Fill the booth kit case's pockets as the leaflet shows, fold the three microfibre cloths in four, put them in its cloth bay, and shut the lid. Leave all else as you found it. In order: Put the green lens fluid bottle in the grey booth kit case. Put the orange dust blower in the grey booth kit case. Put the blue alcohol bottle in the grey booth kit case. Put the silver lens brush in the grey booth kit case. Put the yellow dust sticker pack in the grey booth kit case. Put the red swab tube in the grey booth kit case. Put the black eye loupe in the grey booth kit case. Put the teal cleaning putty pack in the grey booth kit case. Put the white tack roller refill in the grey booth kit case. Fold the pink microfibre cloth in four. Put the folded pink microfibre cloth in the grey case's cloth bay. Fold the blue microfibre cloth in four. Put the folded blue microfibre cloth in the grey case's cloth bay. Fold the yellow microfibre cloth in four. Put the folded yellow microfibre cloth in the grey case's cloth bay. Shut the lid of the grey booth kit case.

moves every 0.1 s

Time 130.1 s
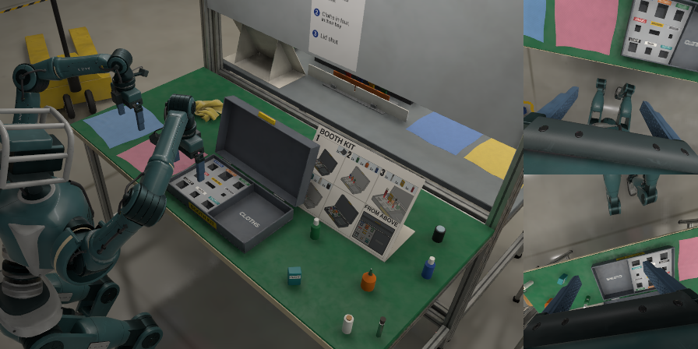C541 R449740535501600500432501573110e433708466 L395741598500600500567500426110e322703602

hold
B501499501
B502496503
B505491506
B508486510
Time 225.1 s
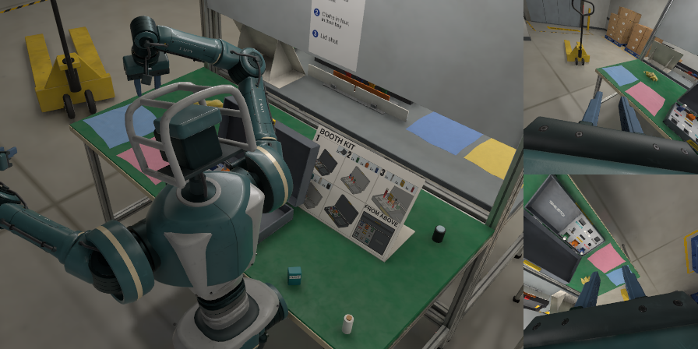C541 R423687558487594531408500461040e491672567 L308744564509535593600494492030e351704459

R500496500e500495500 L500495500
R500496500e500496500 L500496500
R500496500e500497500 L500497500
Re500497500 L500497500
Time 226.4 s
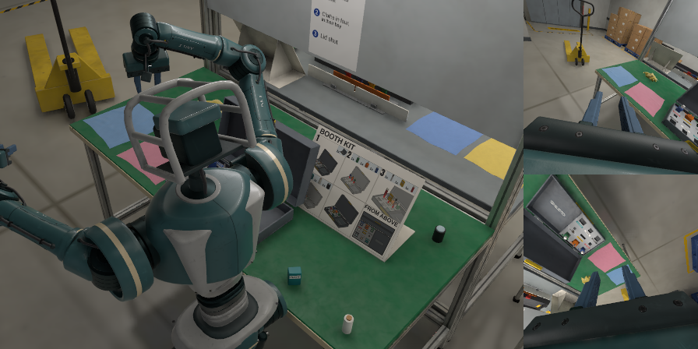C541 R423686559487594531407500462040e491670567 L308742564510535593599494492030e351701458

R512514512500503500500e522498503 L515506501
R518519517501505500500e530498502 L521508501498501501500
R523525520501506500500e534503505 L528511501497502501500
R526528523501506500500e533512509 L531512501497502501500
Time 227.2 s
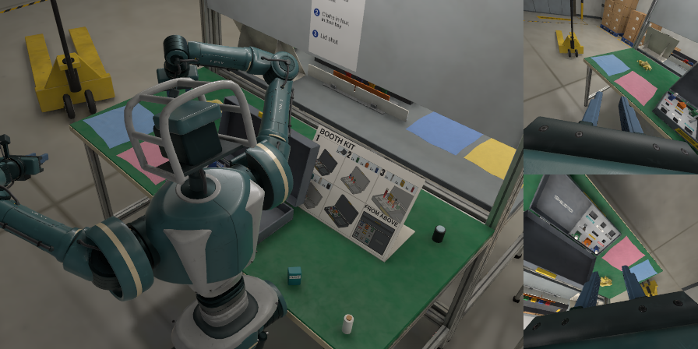C541 R442708577492593535402500478040e515678573 L332752565514542590599495487030e350695453

R527530525501507500500 L533512501497503501500
R526530525501507500500 L533513501497502500500
R526530525501507500500 L532514501497502500500
R527530524501507500500 L532514500497502500500
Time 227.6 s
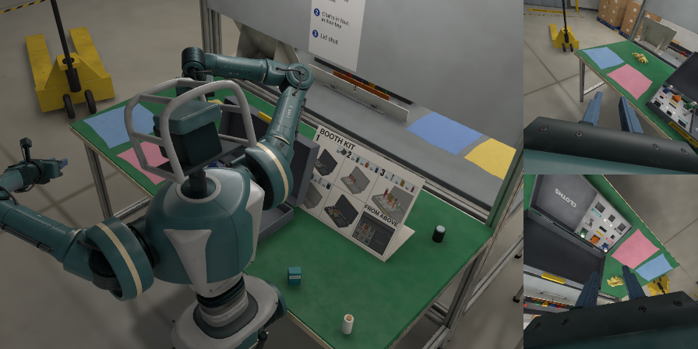C541 R453721587496593536401500488040e526688575 L345757565516546587599495484030e350695452

R528528523500507500500 L533513500497503501500
R530524521500508500500e527518495 L533513501497503501500
R534519517500510500500 L533513501497502501500
R537512513499511501500 L533513501497502500500
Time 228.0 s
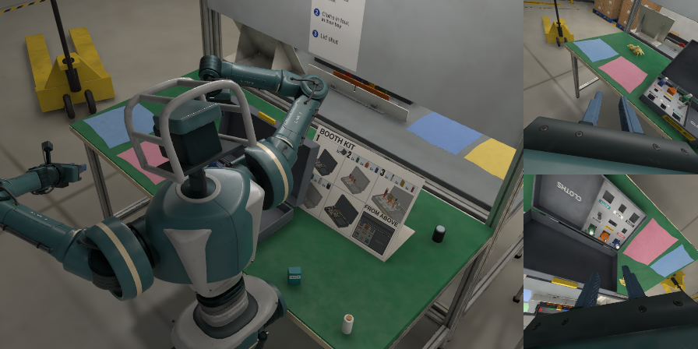C541 R466730596500593537400499500040e538696574 L359762565518550585598495482030e350696454

R540508509498513501500 L533513501497503500500
R542506508498514500500 L532513501497503501500
R543505507498514500500 L532514500497502501500
R543504507498513500500 L532513500497502501500
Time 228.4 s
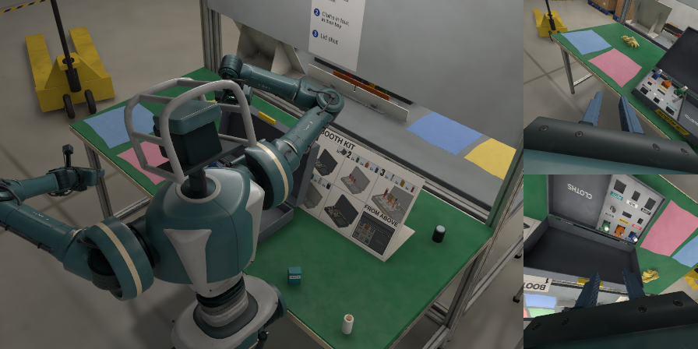C541 R482733599505594533402499518040e549705569 L371767566520553582598495479030e350699456

R543504507499513500500 L533513501497502500500
R542504507499513500500 L533512501497502500500
R542504507498514500500 L533514500497502501500e503512511
R541504507498513501500 L531513501497503501500e502514509
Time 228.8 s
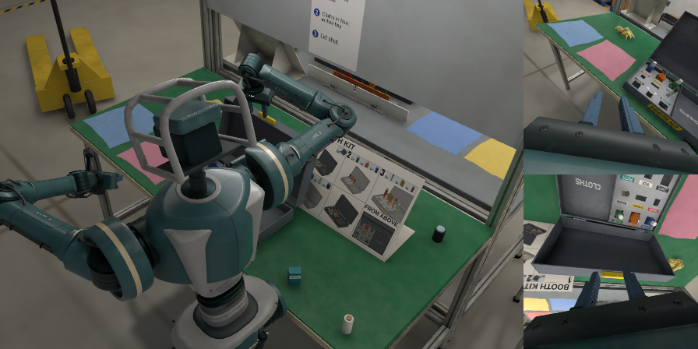C541 R502735602511595529408499538040e558713562 L387774566523557579597495476030e352703461

R534504506498511501500 L526511501497502500500
R526503504499509500500e510506489 L520508500498501500500e502506505
R522502503499507499500e509501490 L517507500499501500500e503506505
R524502503499507500500e510500489 L518507500499502500500e503508507
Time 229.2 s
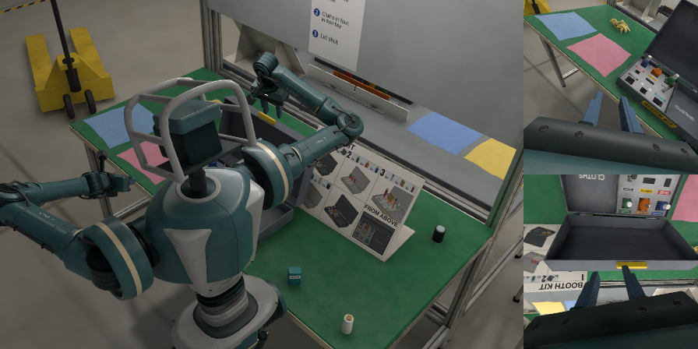C541 R512736604513596526413499548040e563716557 L394776566524559577596495474030e353707464

R531503505498510500500e511502486 L523510501498502501500e506510511
R538504506499513501500e512503484 L530511501497502501500e507511514
R542505504498513501500e515501481 L533513500497502501500
R542504501499513501500e514499479 L532513500497502501500
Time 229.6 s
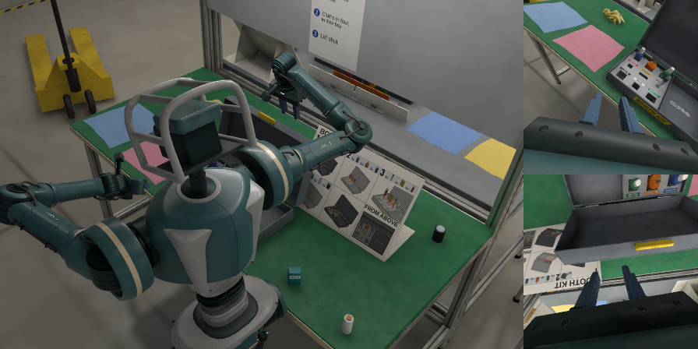C541 R527737606516596521422499562040e569717550 L406781567526562574596495471030e355712469

R541503497499513500500e515496478 L532513501497502501500
R540501493499514500500e515494476 L531512501497502500500
R541501489499514500500e515490471 L529511501497502500500e506505509
R541500486500513501500e514487468 L524510500498502500500e511506514
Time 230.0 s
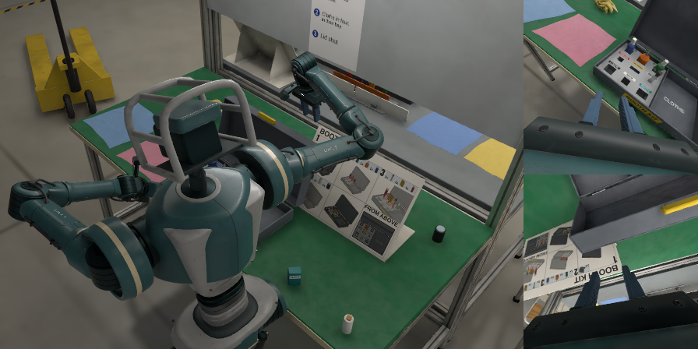C541 R546738603519597516437500578040e575715539 L420787567528566570595494468030e360716476

R541501486500513501500e513484466 L517508500499501501500e509504511
R541500486500513501500e510482468 L510505500499501501500e505504507
R540500486500513500500e507479469 L505501500e503502502
R540500485500514500500e505477469
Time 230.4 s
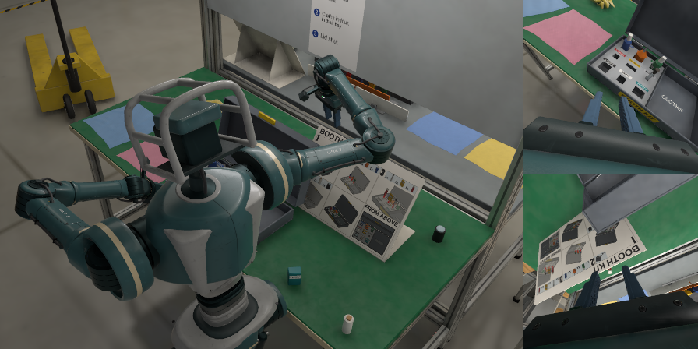C541 R563739597521597512453499588040e580707526 L424788567528567569594494467030e363717479

R540501486499514501500e502475472
R540500486499513501500e501482476
R540500486500513501500
R541500486500513501500
